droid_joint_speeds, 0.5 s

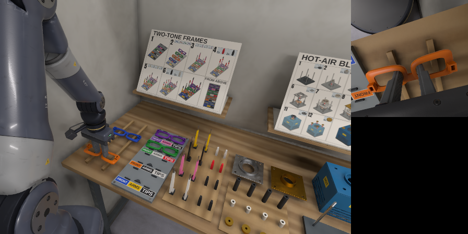R joints 12 33 113 0 34 22, 392 -69 46, 0 0 -100, 56 83 0, 28. Torso joints 494. Camera -154 -221 568, 81 -19 -55, -18 -98 8

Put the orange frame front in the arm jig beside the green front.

[0.60, 0.01, -0.12, 0.01, 0.10, -0.60, 0.79, 0.000]
